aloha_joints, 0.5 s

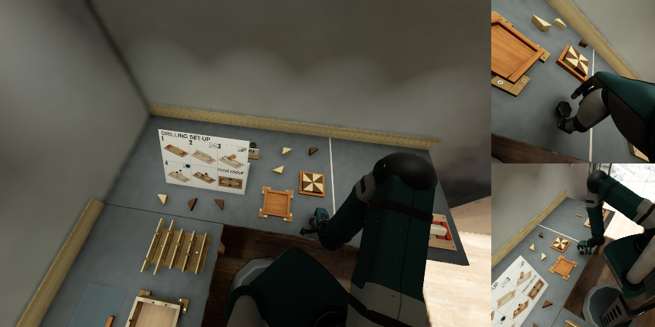R joints -32 67 131 -54 -1, 365 204 45, 0 -1 -100, 85 53 -1, 34, tips 15 12 124, 15 80 125, 6 43 74. Torso joints 820. Base. Head 53 60. Camera -19 226 955, 30 39 -87, 79 -61 0
[-0.550, 1.167, 2.285, -0.951, -0.014, 0.36, 0.015, 0.012, 0.124, 0.015, 0.080, 0.125, 0.006, 0.043, 0.074, 0.820, 0.000, 0.000, 0.000, 0.918, 1.050]

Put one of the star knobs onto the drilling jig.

[-0.553, 1.229, 2.232, -0.961, -0.011, 0.23, 0.015, 0.020, 0.124, 0.016, 0.072, 0.125, 0.006, 0.043, 0.073, 0.820, 0.000, 0.000, 0.000, 0.918, 1.050]
